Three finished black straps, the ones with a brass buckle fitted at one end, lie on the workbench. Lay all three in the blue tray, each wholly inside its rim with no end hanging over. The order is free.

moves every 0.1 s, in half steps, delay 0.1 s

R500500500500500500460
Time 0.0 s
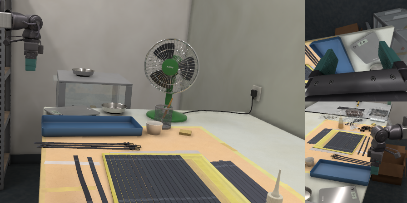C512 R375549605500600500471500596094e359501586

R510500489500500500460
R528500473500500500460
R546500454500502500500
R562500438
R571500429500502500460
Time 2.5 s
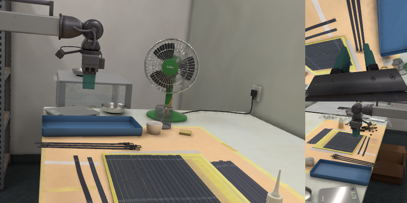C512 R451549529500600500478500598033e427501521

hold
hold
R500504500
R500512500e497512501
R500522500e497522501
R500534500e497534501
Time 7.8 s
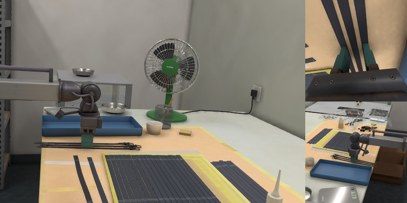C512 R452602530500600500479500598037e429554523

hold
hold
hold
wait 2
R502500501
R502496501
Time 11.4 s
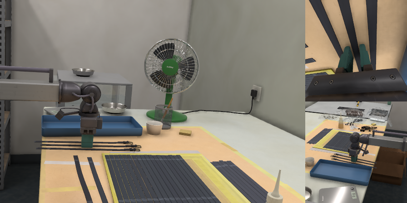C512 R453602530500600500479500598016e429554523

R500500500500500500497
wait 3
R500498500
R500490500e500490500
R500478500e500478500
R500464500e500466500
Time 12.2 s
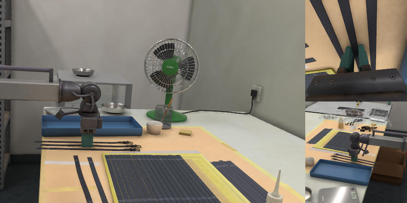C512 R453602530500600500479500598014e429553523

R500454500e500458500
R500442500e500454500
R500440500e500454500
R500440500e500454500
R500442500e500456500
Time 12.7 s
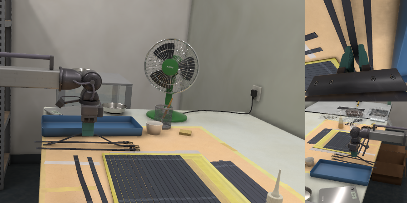C512 R453592530500600500479500598014e429542523

R500442500e500456500
R500440500e500454500
R500442500e500456500
R500442500e500456500
R500442500e500456500
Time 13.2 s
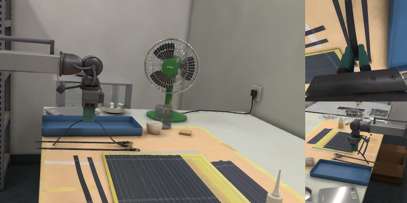C512 R453579530500600500479500598014e429529523

R500444500e500456500
R500446500e500454500
R500454500e500454500
R500470500e500470500
hold
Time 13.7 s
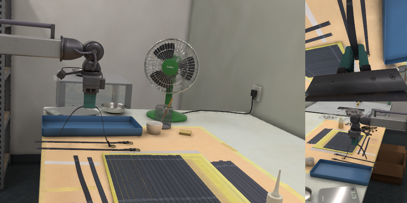C512 R452566530500600500479500598014e429517523

hold
hold
hold
hold
hold
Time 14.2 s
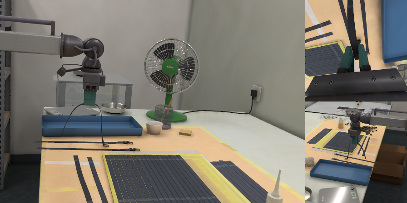C512 R452564530500600500479500598014e429516523

hold
hold
hold
R500498500502500492500
R500498500504500482500
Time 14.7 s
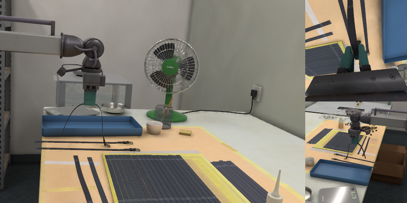C512 R453564530500600500479500598014e429516523

R498496499504500474500
R500494500506500468500
R499490502507498465500
R499486504507496465500
R500482519509496465500
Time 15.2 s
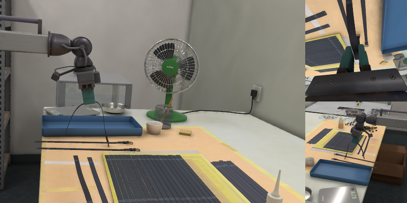C512 R453563530523597505479500598014e417515520

R502478539509496465500
R505474563509496467500
R505470583509496465500
R507466597509496465500
R507468597508498469500
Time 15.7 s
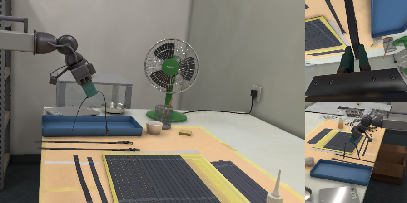C512 R453557543552585514475500597014e405515527

R507478597504496480500
R506492599502496494500
R508512599496496511500
R508528599494496525500
R507532595491496533500
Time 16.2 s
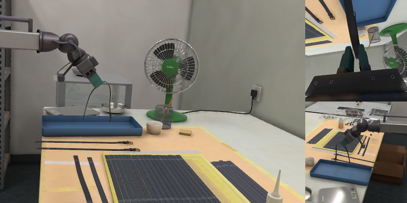C512 R455553569561578517472500596014e404515548

R503530587489496534500
R489528566489496534500
R474524540489496534500
R463520511491498535500
R456518494489498534500
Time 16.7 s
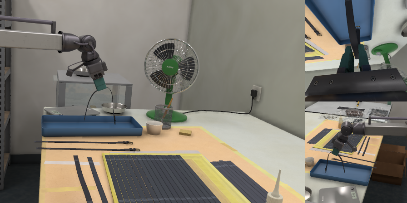C512 R454560588537592511469500595014e416515569

R454514485489498534500
R455510483490500532500
R461506485491500529500
R468502488493500523500
R483500493496500513500
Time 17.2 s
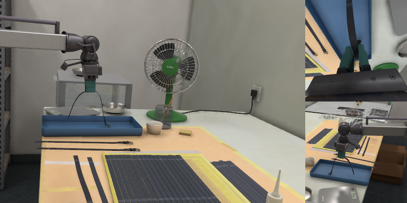C512 R443564586508600503468500595014e418515571

R495500496
hold
hold
hold
hold
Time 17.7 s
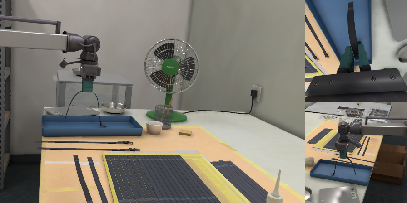C512 R440564585500600500468500595014e419515571

hold
hold
hold
hold
hold
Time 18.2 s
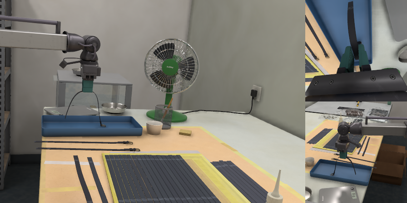C512 R440564585500600500468500595014e419515571

hold
hold
hold
hold
hold
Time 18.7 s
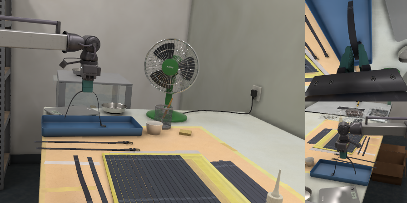C512 R440564585500600500468500595014e419515571

hold
hold
hold
R500504500
R500512500e500512500
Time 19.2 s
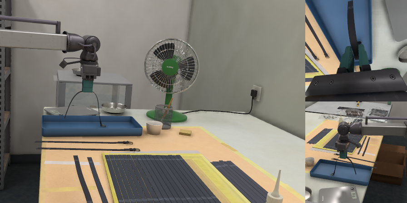C512 R440564585500600500468500595014e419515571

R500524500e500524500
R500538500e500536500
R500550500e500544500
R500560500e500546500
R500560500e500546500
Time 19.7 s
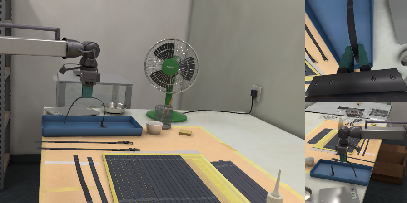C512 R440571585500600500468500595014e419523571

R500560500e500544500
R500558500e500546500
R500558500e500544500
R500560500e500546500
R500558500e500546500
